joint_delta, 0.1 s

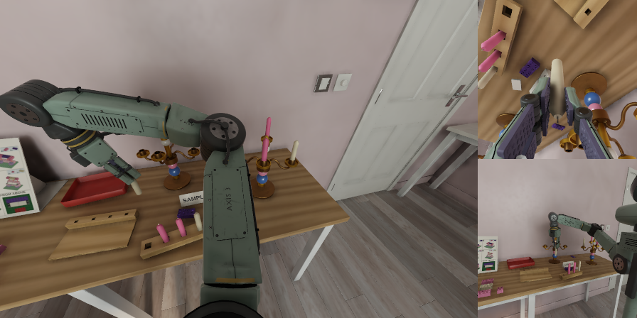R joints 15 113 -77 92 101 -114 -48, 675 231 230, 17 -25 -95, 81 59 -1, 17. Torso joints 576. Base. Camera 241 -19 561, 78 -18 -59, -22 -98 0

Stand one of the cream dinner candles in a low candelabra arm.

R492505507452465511366495 T501 B500500500
